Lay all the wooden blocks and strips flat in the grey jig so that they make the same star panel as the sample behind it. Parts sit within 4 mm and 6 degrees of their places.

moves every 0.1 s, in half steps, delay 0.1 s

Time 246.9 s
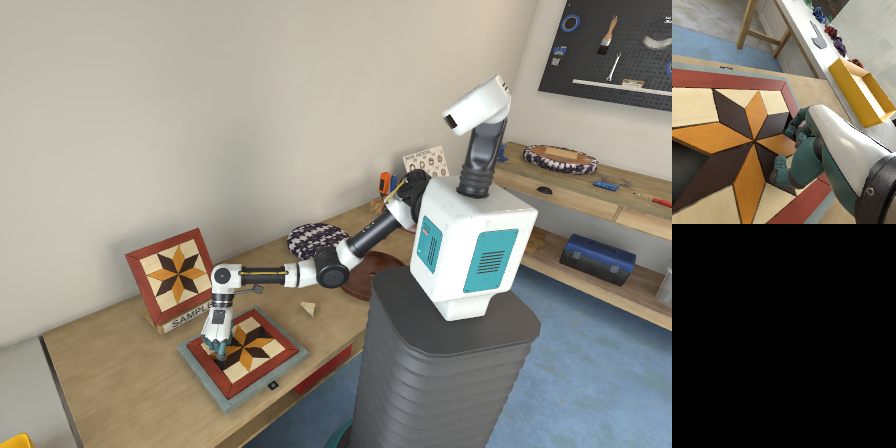C528 R432713437502600498499498400022t516521606i517571609m507545563r489543556l478542551e506652466

Ri500501499m500499506r500500504l501498505
Rr500499504l500499504
R502486499m500500506r501497504l501498504
R502466499m500500505r501498504l501498503
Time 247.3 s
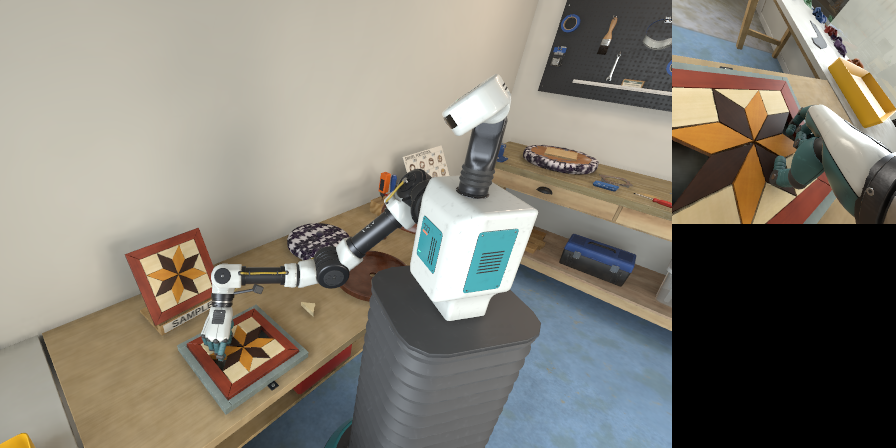C528 R433713437502600498499498400023t517521606i517573608m507544568r490542560l478540555e506652466

R505456506501498502500t500498500i500501500m500499505r500499505l501499503
R514464522503496503500
R525480546503494503500i500501500
R537492571503490501500r500500501l500500501
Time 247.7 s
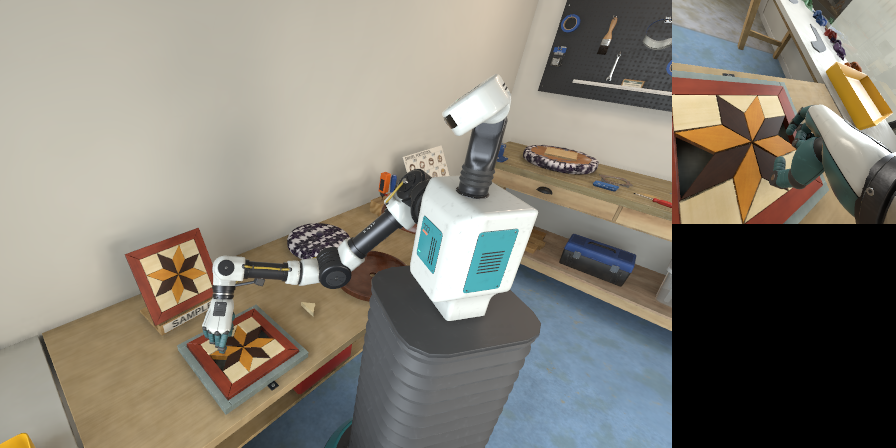C528 R434706439501600499501499400024t517519606i517574608m507543574r490540565l479539558e508654468

R543498590501488502500l500500501
R547498599500486500500
R549498603500486500500
R548496601499484498500
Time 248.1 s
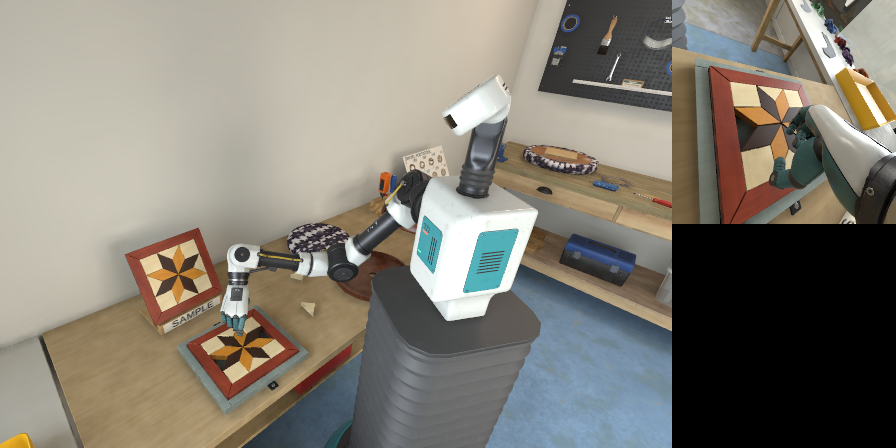C528 R442706457500600500509500400025t517519606i516574608m507543574r490540566l478539559e515658481

R550498600499484498500
R550496605500484500500
R550498605500486500500
R550496605500486500500
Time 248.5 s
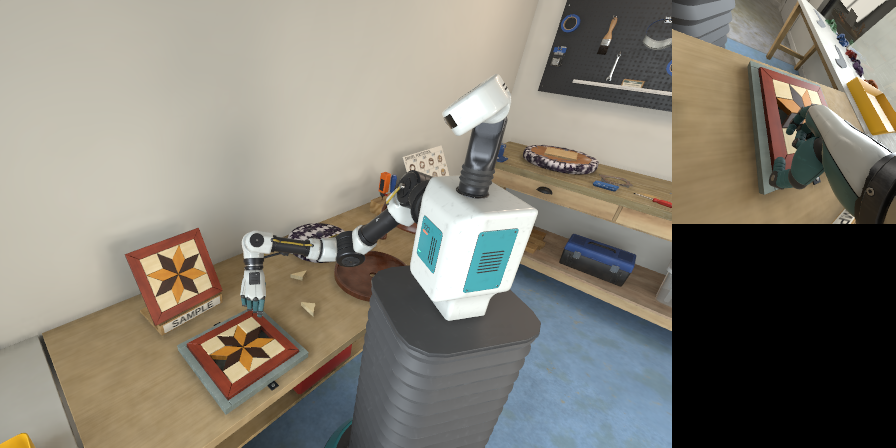C528 R452706477499600500520500402025t517519606i516574608m507543574r490540566l478539559e521657499

R548496601501486497500
R549496603502486499500
R549498603500486500500
R549498603500484500500
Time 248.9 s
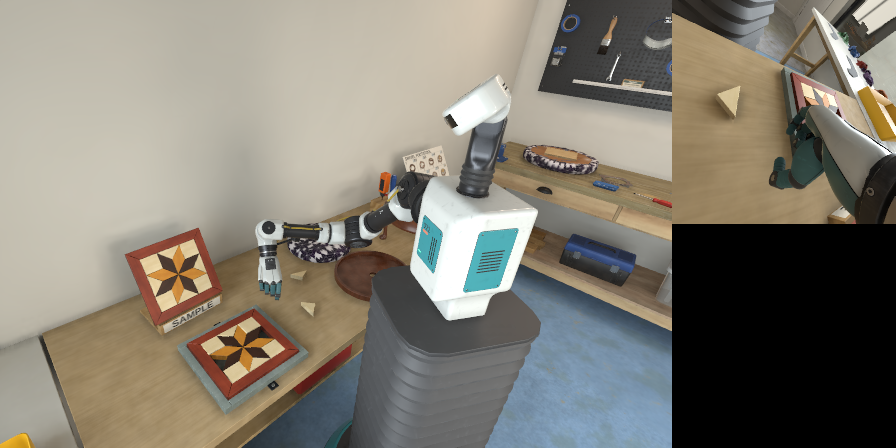C528 R461706498500600500529500404025t517519606i516574608m507543574r490540566l478539559e528651517

R549498603499484498500
R549496603501486497500
R549498603500486500500
R549502603500486500500
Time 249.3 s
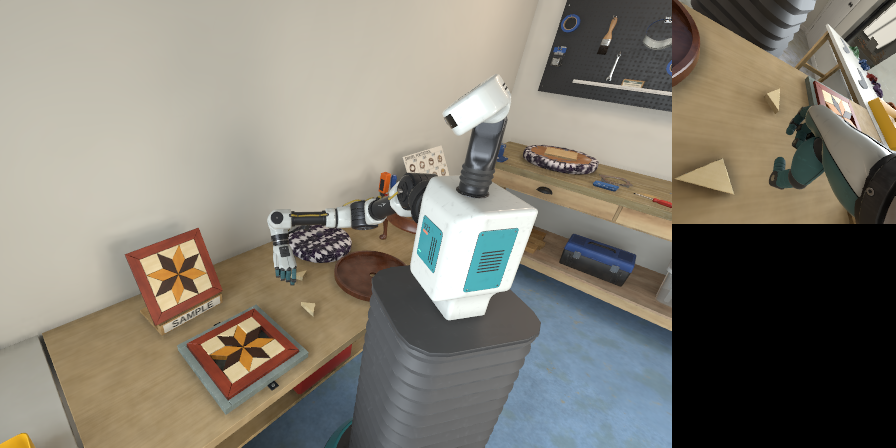C528 R471706519500600500538500408025t517519606i516574608m507543574r490540566l478539559e534641530

R544508592500486500500
R536516574502490499500
R522516545502494499500
hold
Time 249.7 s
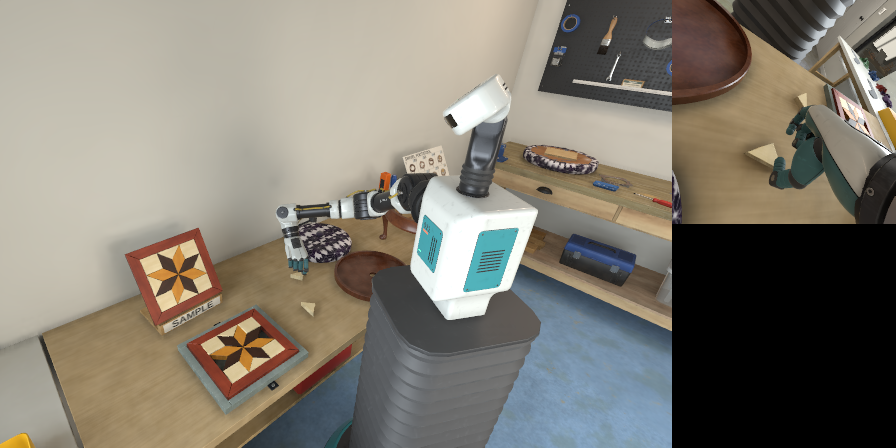C528 R479709536500600499546500411025t517519606i516574608m507543574r490540566l478539559e536634536

hold
R503496497
hold
hold
